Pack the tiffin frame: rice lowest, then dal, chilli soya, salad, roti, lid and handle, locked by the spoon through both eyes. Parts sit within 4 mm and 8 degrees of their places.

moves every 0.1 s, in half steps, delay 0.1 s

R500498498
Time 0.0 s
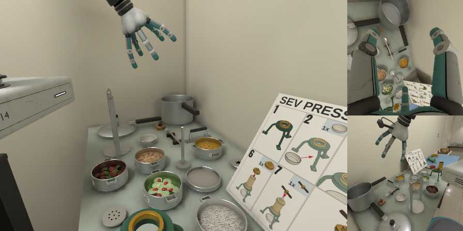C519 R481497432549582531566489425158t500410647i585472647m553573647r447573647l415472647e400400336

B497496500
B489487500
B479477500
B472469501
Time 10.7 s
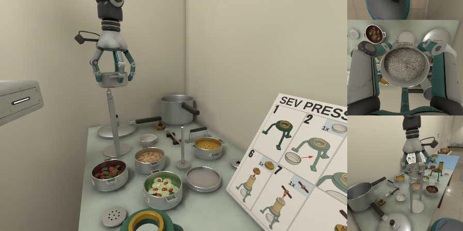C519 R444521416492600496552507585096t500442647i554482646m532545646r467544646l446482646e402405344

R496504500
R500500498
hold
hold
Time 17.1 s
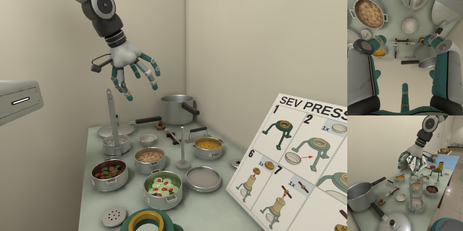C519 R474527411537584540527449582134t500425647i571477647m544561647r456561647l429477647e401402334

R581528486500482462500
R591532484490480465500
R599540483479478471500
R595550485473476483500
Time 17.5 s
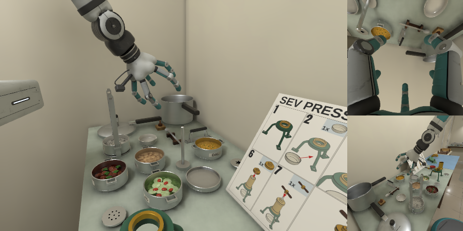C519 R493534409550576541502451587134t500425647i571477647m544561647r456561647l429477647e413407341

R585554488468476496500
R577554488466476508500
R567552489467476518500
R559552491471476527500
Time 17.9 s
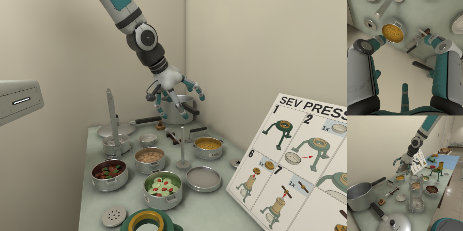C519 R510546407539587530487473595134t500425647i571477647m544561647r456561647l429477647e429416348

R554556493472474533500
R552562493472472537500
R550568492476474537500
R550572492482474533500
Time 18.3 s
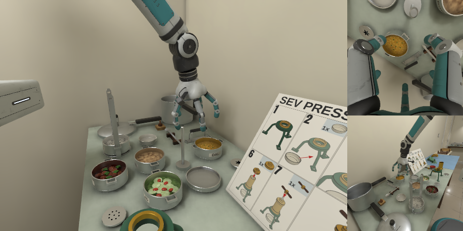C519 R521560405509598516473487595134t500425647i571477647m544561647r456561647l429477647e447434354

R546566494489478523500
R538556494495486514500
R526538495498492504500
R516524497
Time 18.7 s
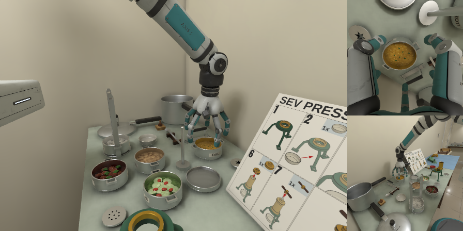C519 R529573404495599511463488592134t500425647i571477647m544561647r456561647l429477647e458453357

R508510498
hold
hold
R498498498
hold
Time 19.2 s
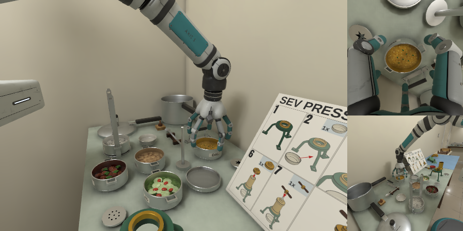C519 R531575404496599511462488592134t500425647i571477647m544561647r456561647l429477647e458455357

hold
R498508498t500501500
R498522498t500504500i496501500m498497500r502497500l503501500
R500538498t500507500i493503500m496494500r504494500l507502500
R500546500t500510500i490503500m494492500r506492500l509503500
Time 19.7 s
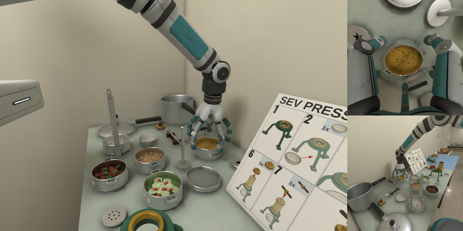C519 R531580404496599511462488592127t500429647i568478647m542558647r458558647l432477647e460459358

R498538498t500509500i490504500m494491500r506491500l510504500
R498522498502500500500i489504500m493491500r507491500l511504500
R498508498t500504500i489504500m493491500r507491500l511504500
Rt500505500i495501500m497496500r503496500l504501500
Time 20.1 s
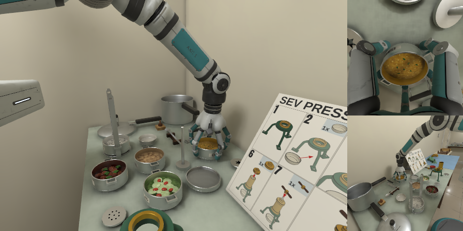C519 R531586404495599511463488592104t500438647i555482647m534547647r465548647l444482647e461463358

R498498498t500506500i499500500m500500499r499501500l499500500
Rt500507500m500501500
Rt500502500i489504499m493490499r507490499l512504499
Rt500509499i477507496m485479496r515479496l523507496
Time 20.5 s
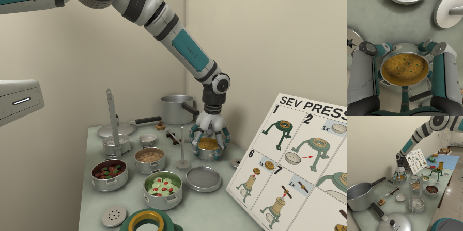C519 R531586404495599511463488592101t500443647i554483647m534547647r465548647l444482647e461463358

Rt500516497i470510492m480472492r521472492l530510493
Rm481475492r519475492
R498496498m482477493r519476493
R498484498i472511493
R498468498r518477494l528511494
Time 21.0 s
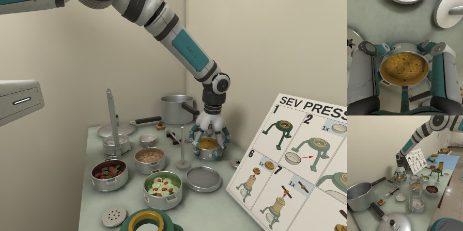C519 R531586404495599511462488592097t500442647i552482646m533544646r467545646l445482646e461462358

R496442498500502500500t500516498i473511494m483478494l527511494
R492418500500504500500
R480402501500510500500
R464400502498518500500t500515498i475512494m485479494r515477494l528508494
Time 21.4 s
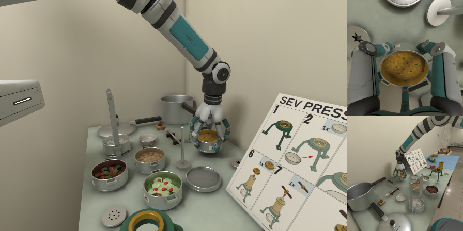C519 R530573404496599511465488593096t500443647i552481646m532545646r468546647l445483646e457451356

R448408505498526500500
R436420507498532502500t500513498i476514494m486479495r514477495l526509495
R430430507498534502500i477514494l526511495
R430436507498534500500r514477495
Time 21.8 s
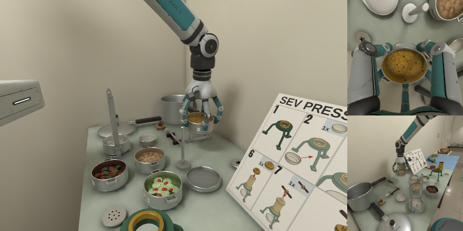C519 R518555406498599511485489598096t500443647i552481646m532545646r468546647l445481647e445433355

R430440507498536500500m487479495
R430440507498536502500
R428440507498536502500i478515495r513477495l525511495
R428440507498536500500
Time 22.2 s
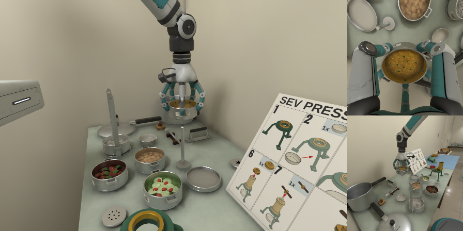C519 R503542408501600509512491599097t500443647i552481646m532545646r468546647l445481647e432421352

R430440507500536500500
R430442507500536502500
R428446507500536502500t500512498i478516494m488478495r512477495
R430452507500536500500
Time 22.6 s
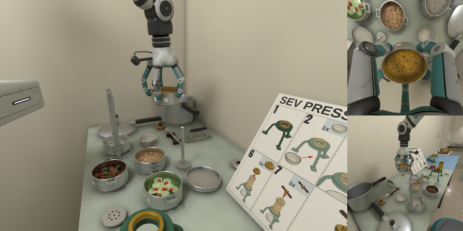C519 R488530410503600508538491592097t500443647i552481646m532545646r467546647l445481647e419412348

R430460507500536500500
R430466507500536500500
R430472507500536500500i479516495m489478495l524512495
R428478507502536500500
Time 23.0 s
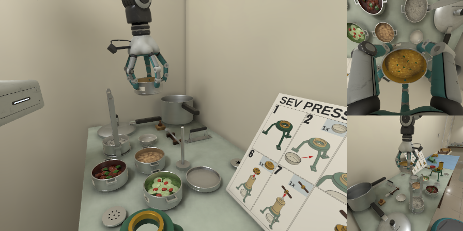C519 R473522412506600507561491578097t500443646i552481646m532545646r467546647l445481647e409406343

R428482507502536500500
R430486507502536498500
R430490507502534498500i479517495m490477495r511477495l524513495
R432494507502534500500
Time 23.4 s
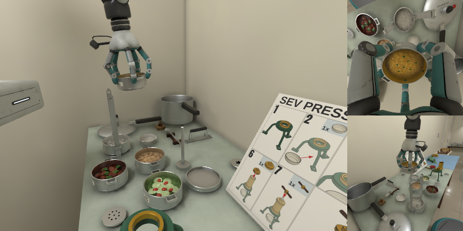C519 R458519414509599506580489559097t500443646i552481646m532545646r467546647l445481647e400403339

R440496505502532500500
R450498504502526500500
R464504502502518500500i479518494r511476495
R476512501500512500500
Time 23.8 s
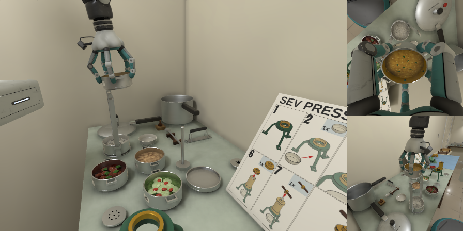C519 R446519416511599505591488540097t500443646i552482646m532545646r467546647l445482647e396402337

R488512499
hold
R500500498
hold
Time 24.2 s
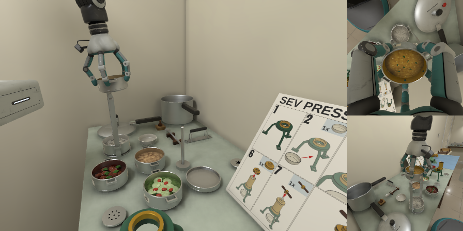C519 R444521416511599505592488537097t500443646i552482646m532545646r467546647l445482647e397403338

Rt500511499i480519494m491476495r510476495l523514495
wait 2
R492498496498500504500
R484500495494500508500
R480510495492500510500
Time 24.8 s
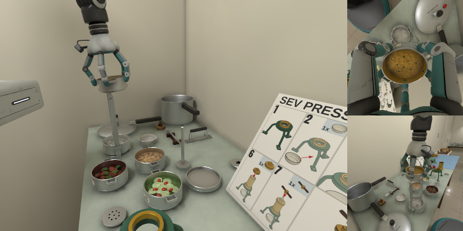C519 R442522416508600502592491537097t500443646i552482646m532545647r467546647l445482647e397403339

R482524495492500508500
R490534496494500506500
R496534496
R498526496
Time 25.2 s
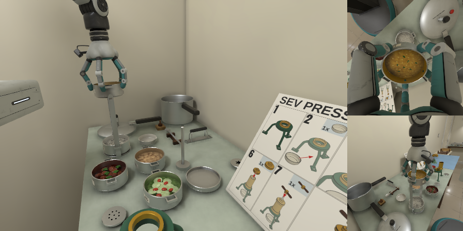C519 R440529415504600498593497537097t500443646i552482646m532545647r467546647l445482647e400405344

R498516496i480520494m492475495r509475495l523515495
R500508496
R502504494
R500504494502500500500
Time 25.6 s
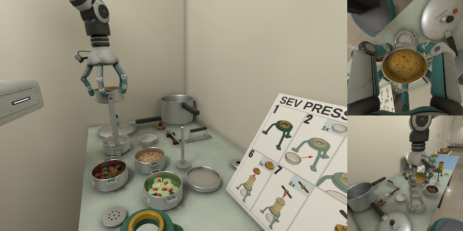C519 R440532415504600498593497537097t500443646i552482646m532545647r467546647l445482647e400405345

R498510496504500500500
R498520498506500500500
R500534498506500502500
R500556498
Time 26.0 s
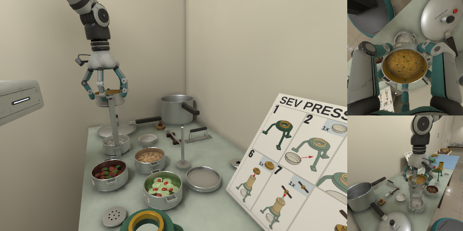C519 R440537415503600502593496537097t500443646i552482646m532545647r467546647l445482647e402406347

R500578498
R498592498t500510499i481520494m493475495l522516495
R498594498
R498588498
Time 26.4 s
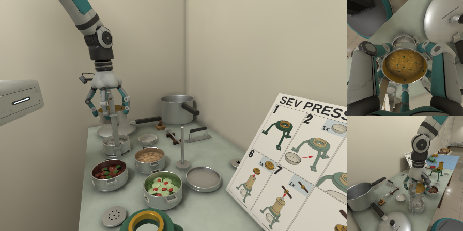C519 R440556415503600502593497537097t500443646i552482646m532545647r467547647l445482647e408413359

R498578498
R498560496
R500542496
R500524498
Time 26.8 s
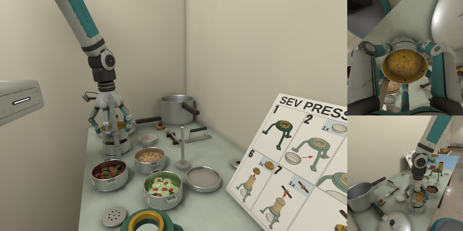C519 R440571415503600502593497537097t500443646i552482646m532545647r467547647l445482647e413420368

R498514498
R498506498
hold
Rm493474494r508474494l522516495
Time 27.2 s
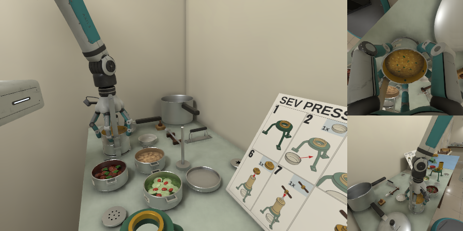C519 R440573415503600502593497537098t500443647i552482647m532546647r466547647l444482647e414421369

hold
Rt500508500i483512497m491483497r507480497l517513497
Rt500503500i495505500m498493500r502493500l506504500
R498496498t500499500i501500500m501500500r500500501l500500501
Rm501500500r499500500l499500500
Rt500499500i501500500m501500500r500500499
R500496498t500499500i501501500
Rt500497500i503500500m502502500r499501500l498500500
Rt500494500i508499500m505506500r496505500l493498500
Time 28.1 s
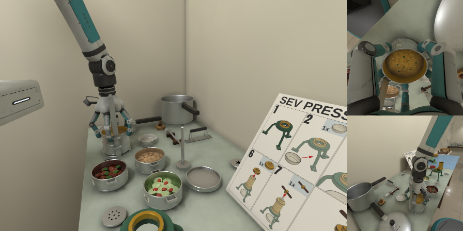C519 R440573415503600502593497537102t500441647i554481647m534548647r465549647l443481647e414421369

R498494498t500491500i513498499m507509499r493508500l489497499
R498486498t500490500i513497500m507509500r493509500l488497500
R500474498t500490500i511497500m506508500r494508500l490497500
R500446498t500493500i506498500m504505500l495498500
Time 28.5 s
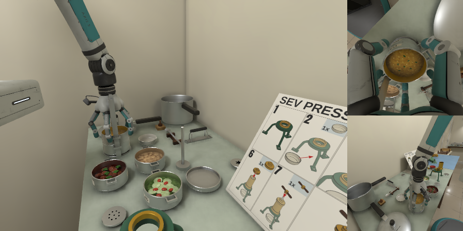C519 R440571415503600502593497537124t500430647i567478647m541557647r459557647l431478647e413419367

R498420498r498502500
R498400498
R498392498
R498390498
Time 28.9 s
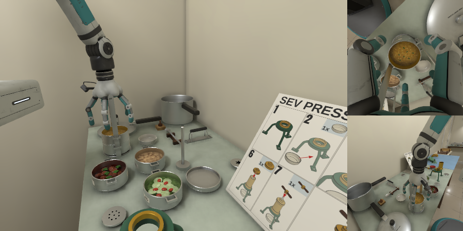C519 R440553415503600502593496537133t500425647i571477647m544560647r456561647l428476647e406410355

R498390498
R500394496
R502406490500500500500
R507432474504500494500
